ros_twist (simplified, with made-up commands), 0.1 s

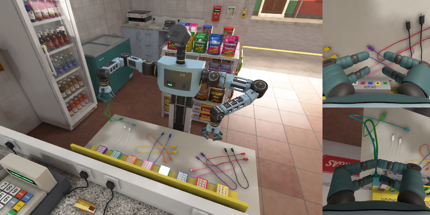R 305 -485 259, 14 5 -99, -23 97 1, 0, tips 19 -4 108, 19 6 108, -19 13 106, -19 -13 106. L 298 304 146, 0 0 -100, 0 100 0, 25, tips 19 21 109, 19 -20 109, -19 -20 109, -19 20 109. Base. Camera 1157 268 1013, -75 -28 -61, -35 94 0

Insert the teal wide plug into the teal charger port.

right_twist: {linear: {x: 0.129, y: 0.003, z: -0.200}, angular: {x: -0.04, y: 0.20, z: -0.24}}
right_gripper: {position: 0.000}
right_thumb: {thumb_x: 0.000, thumb_y: 0.000, thumb_z: 0.000}
right_index: {index_x: 0.000, index_y: 0.000, index_z: 0.000}
right_middle: {middle_x: 0.000, middle_y: 0.000, middle_z: 0.000}
right_ring: {ring_x: 0.000, ring_y: 0.000, ring_z: 0.000}
left_twist: {linear: {x: 0.000, y: 0.000, z: 0.000}, angular: {x: 0.00, y: 0.00, z: 0.00}}
left_gripper: {position: 0.025}
left_thumb: {thumb_x: 0.000, thumb_y: 0.000, thumb_z: 0.000}
left_index: {index_x: 0.000, index_y: 0.000, index_z: 0.000}
left_middle: {middle_x: 0.000, middle_y: 0.000, middle_z: 0.000}
left_ring: {ring_x: 0.000, ring_y: 0.000, ring_z: 0.000}
cmd_vel: {linear: {x: 0.000, y: 0.000}, angular: {z: 0.00}}
